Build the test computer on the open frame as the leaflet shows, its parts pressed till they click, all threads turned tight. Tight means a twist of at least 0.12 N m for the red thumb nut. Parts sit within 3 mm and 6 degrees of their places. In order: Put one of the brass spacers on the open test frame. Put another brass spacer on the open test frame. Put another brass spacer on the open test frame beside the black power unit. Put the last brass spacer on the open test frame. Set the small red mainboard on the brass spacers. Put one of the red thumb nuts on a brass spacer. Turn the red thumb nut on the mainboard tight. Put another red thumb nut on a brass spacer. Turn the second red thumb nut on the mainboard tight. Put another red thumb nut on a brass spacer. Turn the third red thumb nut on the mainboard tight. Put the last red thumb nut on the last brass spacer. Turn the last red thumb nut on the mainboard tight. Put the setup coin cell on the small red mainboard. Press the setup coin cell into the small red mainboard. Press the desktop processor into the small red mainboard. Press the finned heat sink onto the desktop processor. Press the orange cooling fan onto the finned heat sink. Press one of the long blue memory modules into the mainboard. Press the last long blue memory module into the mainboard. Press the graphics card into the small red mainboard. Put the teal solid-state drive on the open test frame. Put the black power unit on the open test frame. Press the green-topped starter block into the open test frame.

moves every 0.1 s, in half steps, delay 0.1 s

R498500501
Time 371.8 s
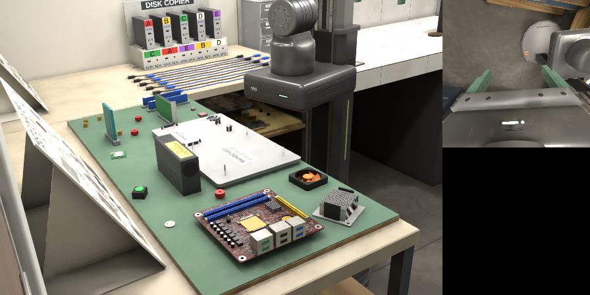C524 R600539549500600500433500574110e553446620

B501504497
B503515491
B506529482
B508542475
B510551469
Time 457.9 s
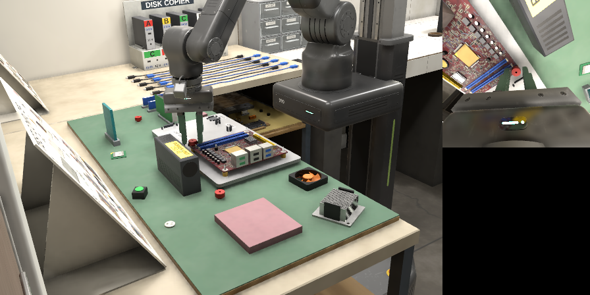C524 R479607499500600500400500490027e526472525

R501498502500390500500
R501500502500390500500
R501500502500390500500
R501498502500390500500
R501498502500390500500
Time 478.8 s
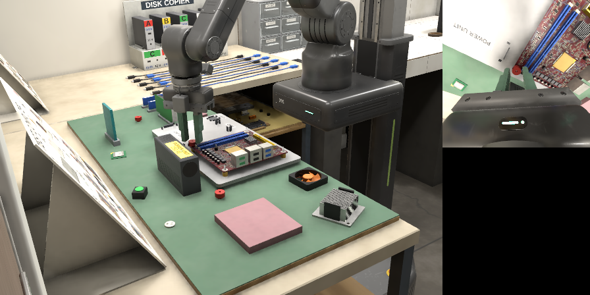C524 R479606499500600500590500457027e526472525

R467478535500476500509
R446484554500458500500
R431492565500444500500
R429498569500436500500
R432502567500432500500
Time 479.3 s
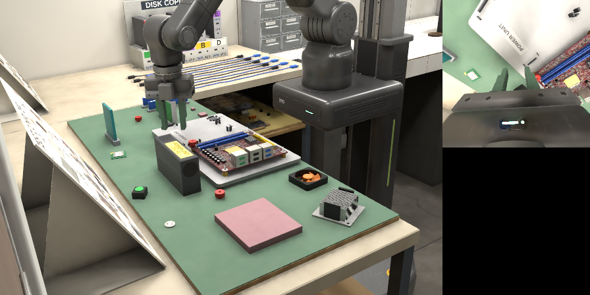C524 R466602512500600500600500491036e521471532

R436502565500430500500
R438502561501430502500
R439502558499430503500
R441502557500430500500
R441502557500430500500
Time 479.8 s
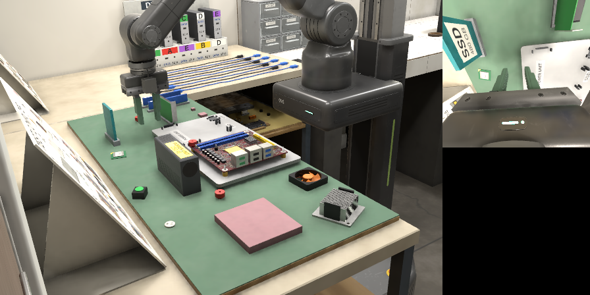C524 R448603529500600500584500554036e510475541

R441502557501430502500
R442502559501430502500
R440502560500430500500
R435502563500430500500
R431502565501430502500
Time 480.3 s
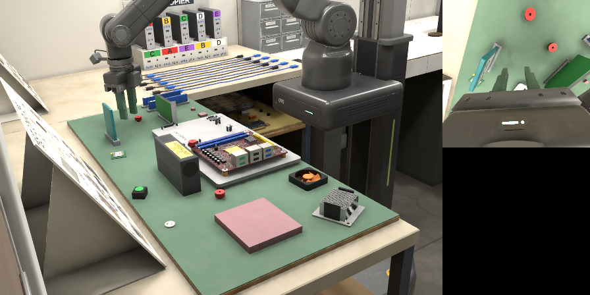C524 R431604545500600500533500594036e500481549

R435506563501438502500
R441510557500448500500
R452514546500460500500
R464518534501472502500
R481518520501486502500
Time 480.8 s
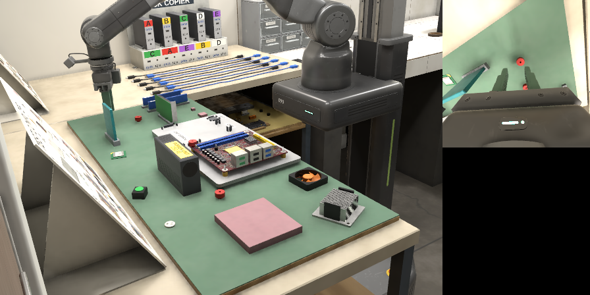C524 R415607560501600500485500599036e489491558

R493514508
R501508502500498500500
hold
hold
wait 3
R502496496
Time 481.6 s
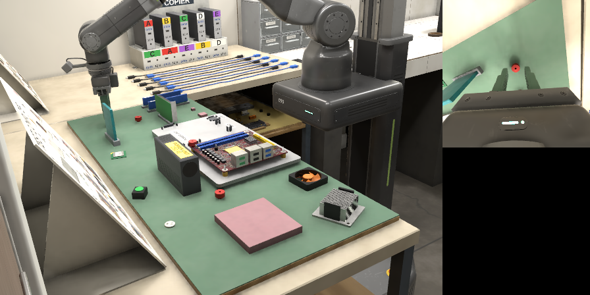C524 R413610562500600500480500598036e486494559

hold
R503498498
hold
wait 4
R503508501
R503518501
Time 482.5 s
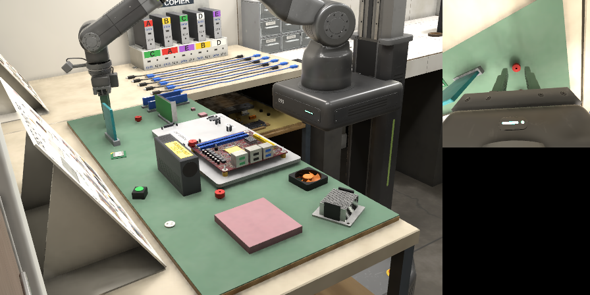C524 R413610561500600500480500598036e487494559

R503520501500502500500
R502514499
R502508499
R502504499
R502502499
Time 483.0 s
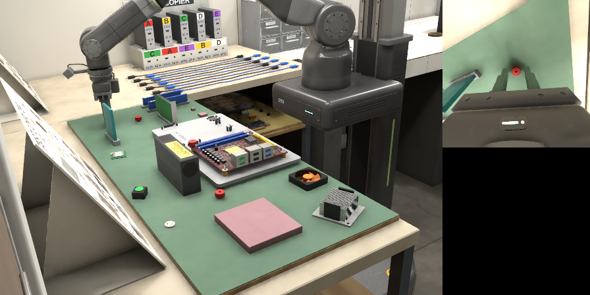C524 R413614561501600500481500598036e485497559

hold
R502498499501500502464
hold
hold
R503498501
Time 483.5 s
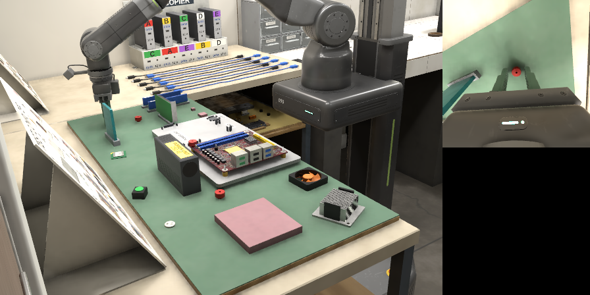C524 R413615561500600500481500598036e485497558

hold
hold
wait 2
R504488500
R510478497500496500500
R528472489500488500500
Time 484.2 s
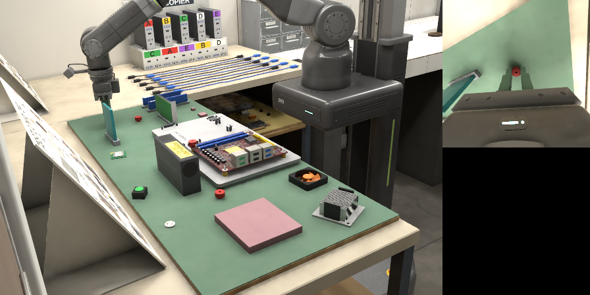C524 R413613561500600500481500598018e485496559

R550472478500478500500
R573472467500462500500
R590478460500450500500
R596484459499442498500
R597486460499436498500
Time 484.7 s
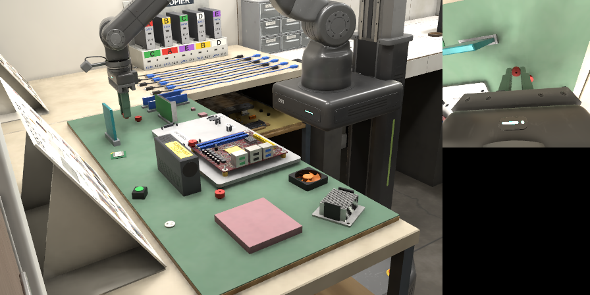C524 R431607554500600500450500587018e495484555

R594488460500434500500
R593488461500432500500
R591490462500432500500
R588490464500432500500
R586488465499432498500
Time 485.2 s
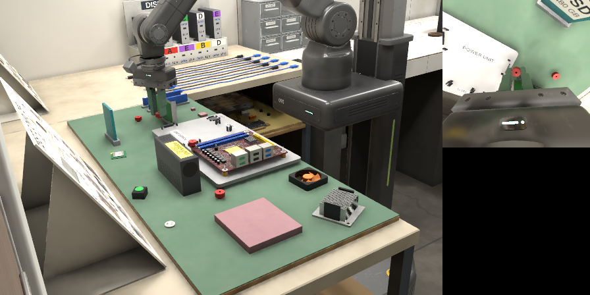C524 R456604543499600500408499540018e510472549

R586488465499432498500
R588490464500432500500
R588490464500432500500
R589490463500432500500
R593488461499432498500
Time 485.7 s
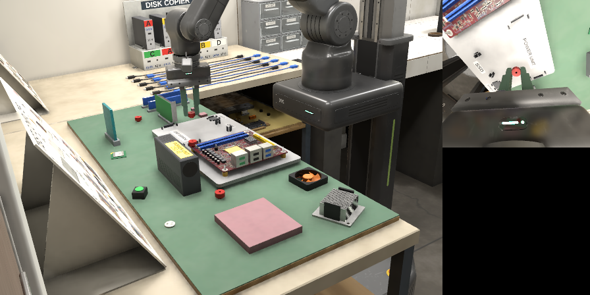C524 R479602533500600500403500476018e524464544

R594488460499432498500
R595490461500436500500
R590494464500446500500
R581498468499456498500
R563504473499468498500
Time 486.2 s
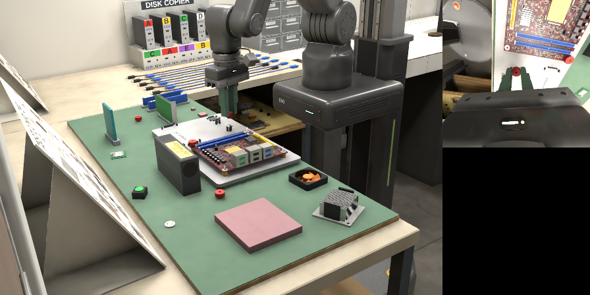C524 R504600522499600500432500427018e540458540

R549510481499478498500
R528516489500488500500
R511516496500496500500
hold
hold
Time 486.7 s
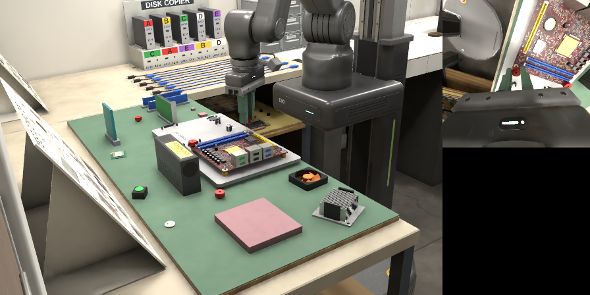C524 R513603518500600500443500418018e545459535

hold
R501500502
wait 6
R499500503
hold
R499500503
hold
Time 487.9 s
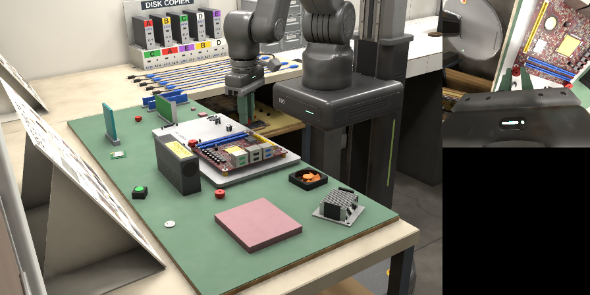C524 R513603518500600500443500418018e545459534

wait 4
R501502502500498500500
R501506502
R500510500
R500512500
R500512500
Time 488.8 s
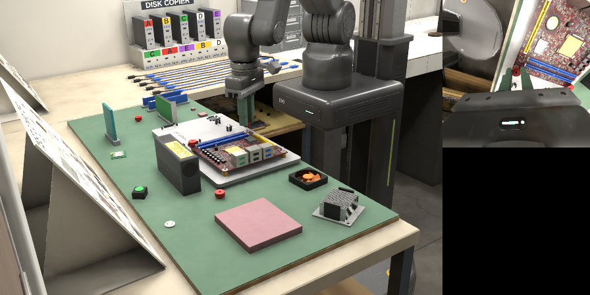C524 R513605518500600500444500417018e544460533

R501510502
R501508502
R501506502
hold
hold
R501502502500546500500
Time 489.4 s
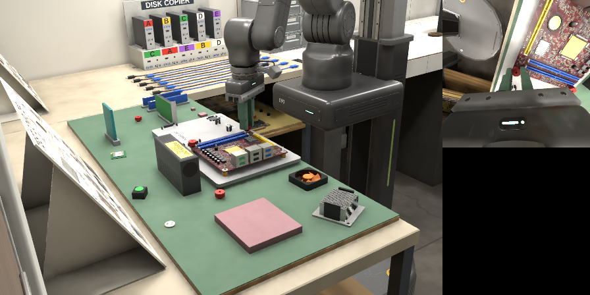C524 R513607518500600500444500417017e542461531

R501502502500590500500
R501502502500608500500
R501502502500610500500
R501502502500610500500
R501502502500610500500
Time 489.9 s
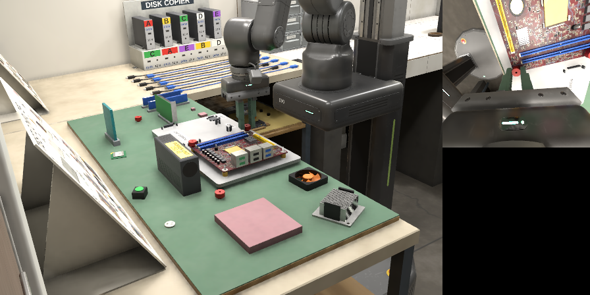C524 R513607518500600500403500476017e542461531

R501502502500612500500
R501500502500612500500
R501500502500610500500
R501500502500610500500
R501500502500610500500
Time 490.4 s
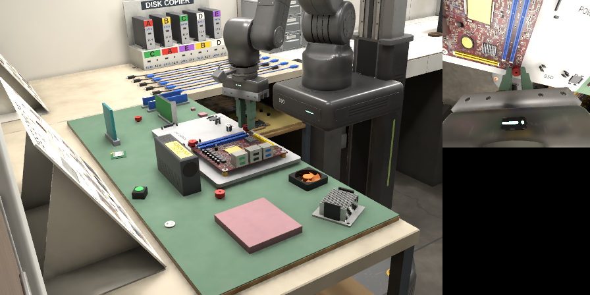C524 R513607518500600500430500571017e542461531

R501500502500608500500
R501500502500608500500
R503500501500610500500
R503500501500610500500
R503500501500608500500
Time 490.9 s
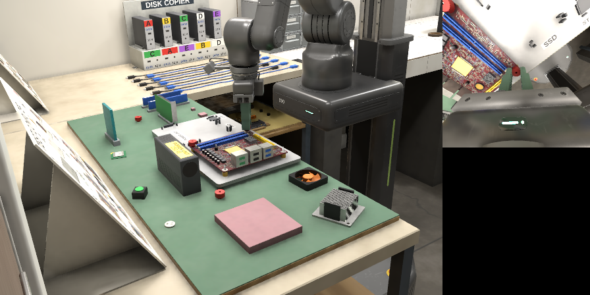C524 R513607518500600500525500597017e542461531

R503500501500608500500
R503500501500610500500
R503500501500610500500
R502500499500608500500
R500500500500608500500
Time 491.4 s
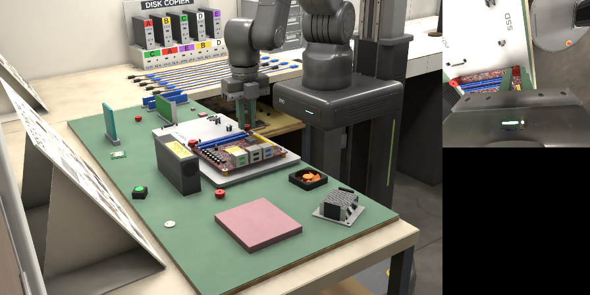C524 R513607518500600500596500529017e542461531

R500500500500602500510
R500500500500564500500
R500500500500524500500
hold
hold
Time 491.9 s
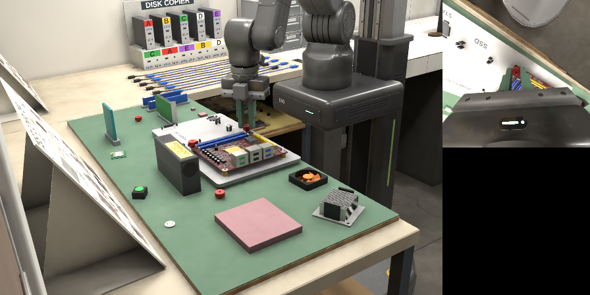C524 R513607518500600500592500461019e542461531

hold
hold
hold
R501498502500484500500
R501498502500464500500
R501498502500434500500
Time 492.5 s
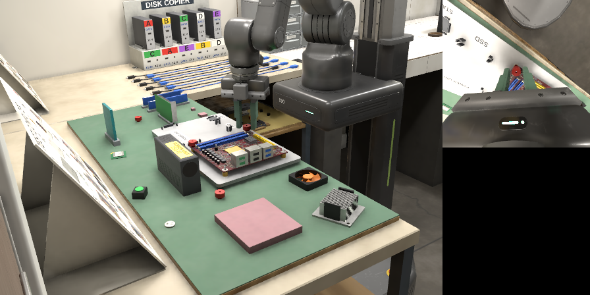C524 R513607518500600500595500469027e542461531

R501500502500406500500
R501500502500394500500
R501500502500392500500
R501498502500392500500
R501498502500392500500
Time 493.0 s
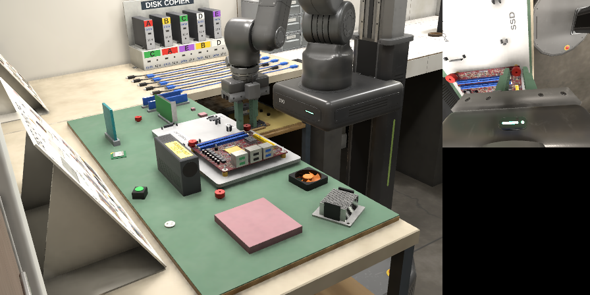C524 R513607518500600500584500555027e542461531

R501498502500392500500
R501500502500392500500
R501500502500392500500
R501500502500392500500
R500498500500392500500
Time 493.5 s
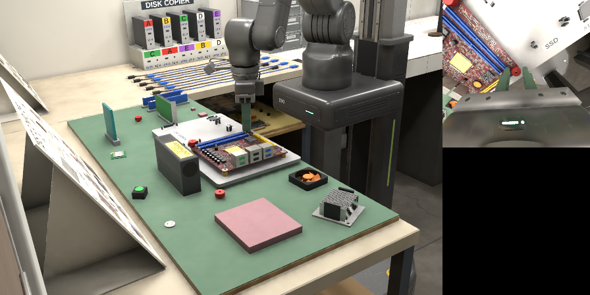C524 R513607518500600500497500600027e542461531

R500498500502392499500
R501500502502394499500
R501500502500394500500
R501498502500392500500
R501498502500392500500
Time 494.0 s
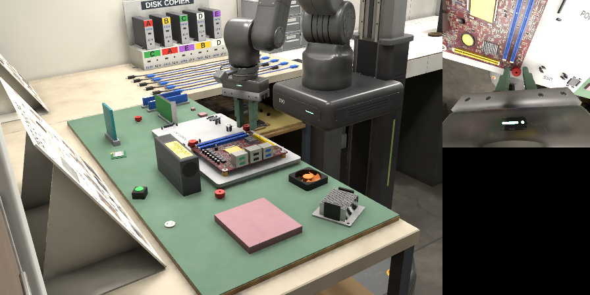C524 R513607518500600500414500551027e542461531

R501500502500392500500
R500500500500392500500
R501500502500392500500
R501498502500392500500
R501498502500392500500
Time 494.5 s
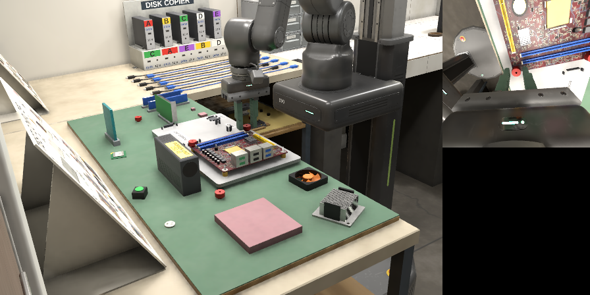C524 R513607518500600500411500453027e542461531

R500500500500392500500
R501500502500392500500
R501498502500392500500
R501498502500392500500
R501500502500392500500
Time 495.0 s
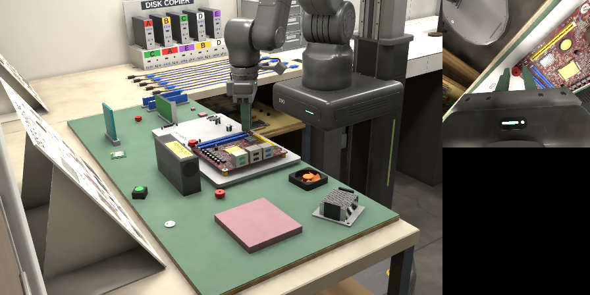C524 R513607518500600500493500400027e542461531

R501500502499392498500
R501498502499400498500
R498498501498438501500
R500500500498478501500
R501500502
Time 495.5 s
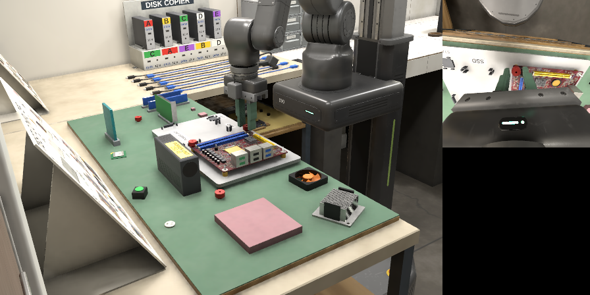C524 R513607518500600500566500425027e542461531

R501500502500500500473
hold
R501498502
hold
hold
hold
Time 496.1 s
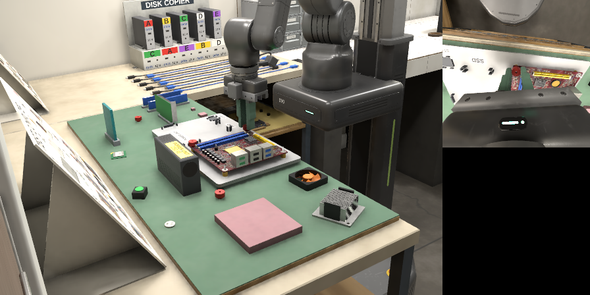C524 R513607518500600500566500425019e542461531

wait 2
R501500502500546500500
R501500502500592500500
R501498502500610500500
R501498502500610500500
R501498502500610500500
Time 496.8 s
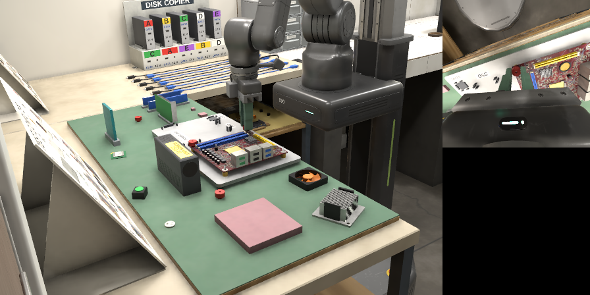C524 R513607518500600500507500400019e542461531

R501498502500610500500
R501498502500612500500
R501498502500612500500
R501498502500610500500
R501498502500610500500
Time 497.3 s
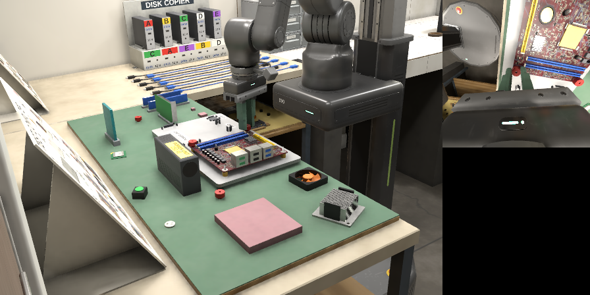C524 R513607518500600500424500435019e542461531

R500498500500610500500
R500498500500610500500
R500498500500612500500
R500498500500612500500
R500498500500610500500
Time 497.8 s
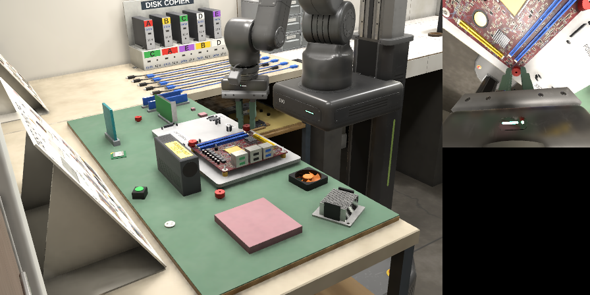C524 R513607518500600500406500533019e542462531

R500498500498610501500
R500498500498610501500
R500498500498610501500
R500498500500612500500
R500498500500612500500
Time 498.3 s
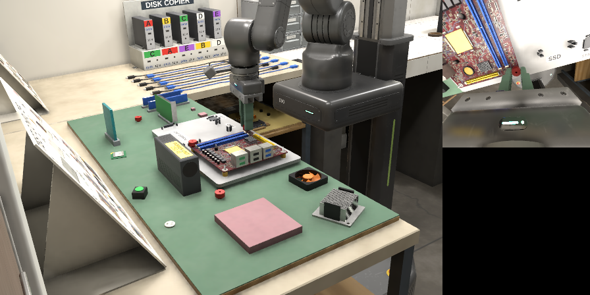C524 R513607518500600500481500598019e542462531

R501498502500610500500
R501498502500610500500
R501498502500610500500
R501498502500610500500
R501498502500612500500
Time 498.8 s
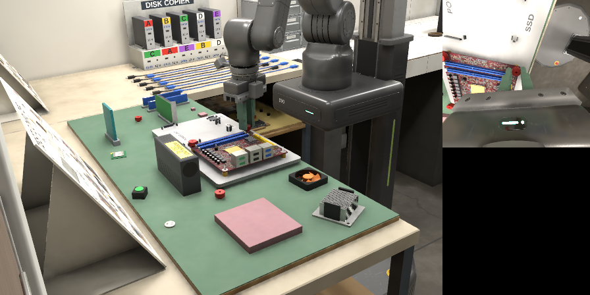C524 R513607518500600500575500566019e542462531

R501498502500612500500
R501498502500610500500
R501498502500602500510
R501498502500564500508
R501498502500524500500
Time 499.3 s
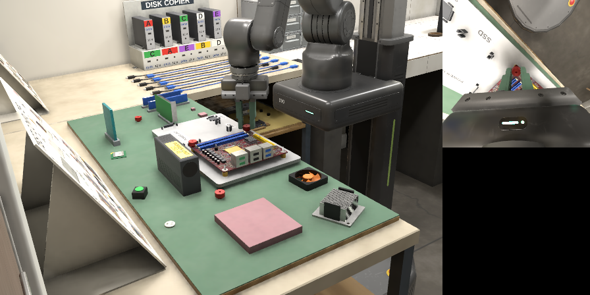C524 R513607518500600500596500471019e542462531

hold
hold
hold
hold
hold
R501498502500454500500
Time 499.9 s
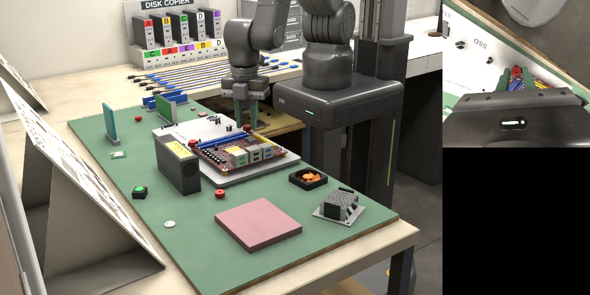C524 R513607518500600500592500461027e542461531

R501498502500406500500
R500500500500390500500
R500500500500390500500
R501500502500390500500
R501498502498390501500
